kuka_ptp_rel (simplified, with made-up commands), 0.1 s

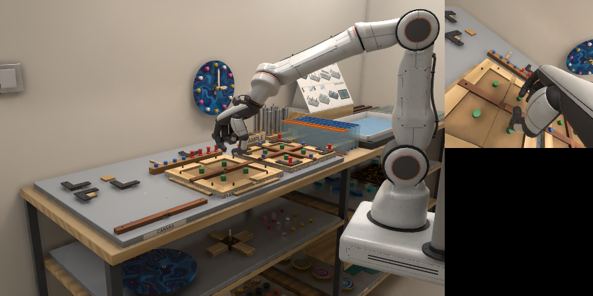R joints -10 -5 120 -42 40 41, 590 50 931, 3 1 -100, 94 -33 3, 15, tips 24 41 154, 25 92 156, 9 62 105, -14 57 94, -30 56 84. Torso joints 380. Base. Camera -36 1219 1312, 47 -84 -26, -87 -49 -1

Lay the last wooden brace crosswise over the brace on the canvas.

GRIP(14.1)
SET_base({forward 4.0, left 12.2, turn_left 0.01})
